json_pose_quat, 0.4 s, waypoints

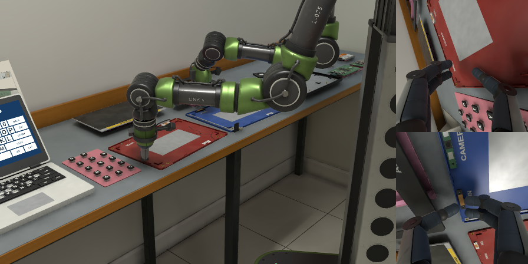R 449 -270 25, 1 1 -100, -71 70 0, 8, tips 0 -13 129, 12 13 131, -12 11 130. L 571 101 35, 26 -72 -65, -22 61 -76, 36, tips 0 27 145, 12 -26 146, -12 -26 146. Base. Camera 240 1326 605, 12 -91 -39, -99 -13 -1
{"right": {"position": [0.449, -0.270, 0.025], "rotation": [0.007, -0.387, 0.922, 0.001], "gripper": 0.008, "thumb": [0.000, -0.013, 0.129], "index": [0.012, 0.013, 0.131], "middle": [-0.012, 0.011, 0.130]}, "left": {"position": [0.571, 0.101, 0.035], "rotation": [0.075, -0.156, 0.894, -0.414], "gripper": 0.036, "thumb": [0.000, 0.027, 0.145], "index": [0.012, -0.026, 0.146], "middle": [-0.012, -0.026, 0.146]}, "base": [0.000, 0.000, 0.000]}

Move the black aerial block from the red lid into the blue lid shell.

{"right": {"position": [0.450, -0.270, 0.035], "rotation": [0.006, -0.387, 0.922, 0.002], "gripper": 0.009, "thumb": [0.000, -0.014, 0.130], "middle": [-0.012, 0.012, 0.131]}, "left": {"position": [0.569, 0.102, 0.025], "rotation": [0.073, -0.157, 0.894, -0.414], "gripper": 0.065, "thumb": [0.000, 0.056, 0.146]}}
